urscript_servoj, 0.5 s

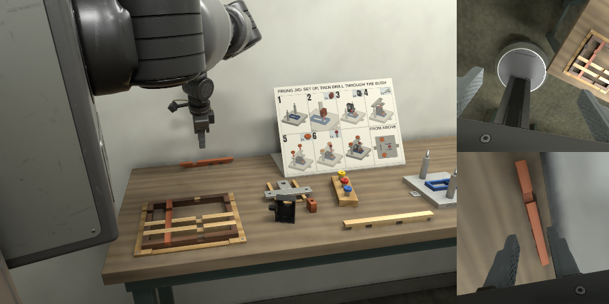R joints 88 40 -117 59 -51 3 -142, 671 -471 107, 27 -6 -96, 93 -22 28, 33. L joints 143 -3 -116 92 -58 52 -172, 458 -5 480, 0 0 -100, 0 -100 0, 110. Torso joints 871. Base. Camera -330 -188 525, 85 -32 -41, -37 -93 -5
servoj([1.5377, 0.6966, -2.0465, 1.0344, -0.8905, 0.0555, -2.4832]) # right
rq_move(178) # right
servoj([2.4907, -0.0489, -2.0217, 1.6074, -1.0159, 0.8999, -3.0099]) # left
rq_move(0) # left
set_torso([0.871])
set_base([0.000, 0.000, 0.0000])

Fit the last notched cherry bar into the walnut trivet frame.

servoj([1.4677, 0.6397, -2.0576, 0.9080, -0.8360, 0.0980, -2.5140]) # right
servoj([2.4898, -0.0501, -2.0240, 1.6042, -1.0157, 0.9011, -3.0125]) # left
set_base([0.000, 0.000, -0.0001])
